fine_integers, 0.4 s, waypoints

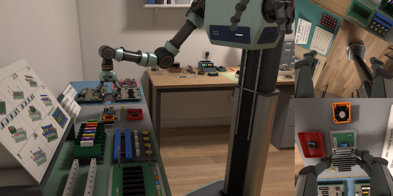R 549 -376 110, 0 0 -100, 92 -39 0, 45, tips 0 -31 145, 12 31 147, -12 31 146. L 411 362 495, 0 0 -100, 0 -100 0, 126, tips 0 75 145, 12 -74 147, -12 -74 147. Base. Camera 948 782 526, -45 -83 -33, -88 48 0
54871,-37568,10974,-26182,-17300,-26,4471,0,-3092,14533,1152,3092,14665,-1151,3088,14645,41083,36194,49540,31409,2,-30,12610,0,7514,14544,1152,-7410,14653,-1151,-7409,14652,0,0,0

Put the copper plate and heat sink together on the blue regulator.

54835,-37577,10248,-26179,-17302,-30,3024,0,-1662,14162,1151,2008,14449,-1152,1933,14365,41089,36232,49529,31407,1,-15,12610,0,7514,14544,1151,-7410,14652,-1152,-7410,14652,-4,-5,1
